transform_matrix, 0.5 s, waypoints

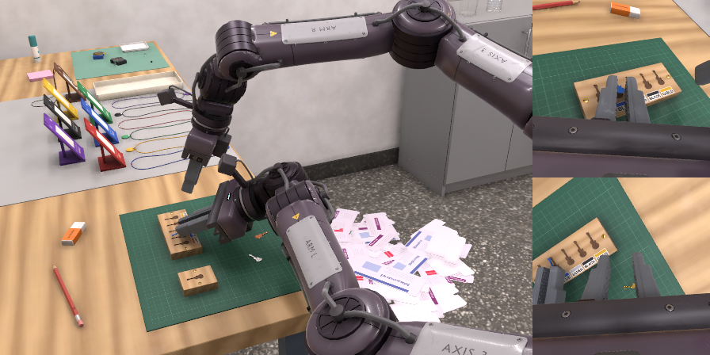R 710 -287 70, 36 7 -93, 16 -99 -1, 24. L 682 -193 36, 89 8 -44, 16 -98 14, 9. Camera 290 539 567, 27 -84 -48, -96 -29 -4
right matrix: 0.920 0.163 0.356 0.710 0.148 -0.987 0.068 -0.287 0.362 -0.010 -0.932 0.070; gripper: 0.024
left matrix: 0.421 0.158 0.893 0.682 0.197 -0.977 0.080 -0.193 0.885 0.143 -0.443 0.036; gripper: 0.009

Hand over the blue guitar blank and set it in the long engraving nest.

right matrix: 0.920 0.163 0.355 0.710 0.148 -0.987 0.068 -0.287 0.362 -0.010 -0.932 0.070
left matrix: 0.435 0.160 0.886 0.682 0.201 -0.977 0.077 -0.193 0.878 0.144 -0.457 0.032; gripper: 0.006
